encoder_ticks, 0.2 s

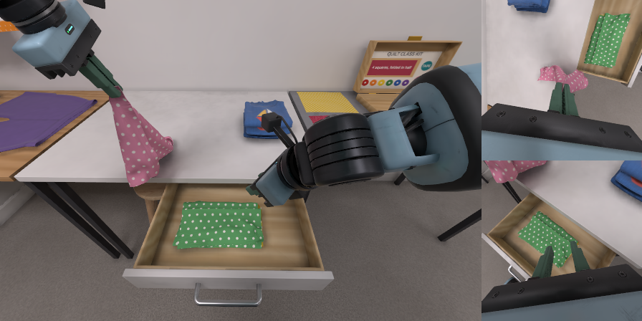R joints 151 33 -112 126 70 -50 53, 494 -38 901, 47 38 -80, 74 -66 13, 33. L joints 130 43 -58 91 85 -104 -46, 593 251 1067, 37 -17 -92, -93 2 -37, 2. Torso joints 297. Base. Head 0 42. Camera 231 0 1204, 74 0 -67, 0 -100 0
3771,2419,769,3482,2845,1475,2656,33,3525,2535,1392,3084,3018,860,1520,2,297,0,0,2048,2048,2526

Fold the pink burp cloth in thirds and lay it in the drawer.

3771,2419,769,3482,2845,1475,2656,33,3526,2533,1394,3081,3022,857,1528,0,297,0,0,2048,2048,2525
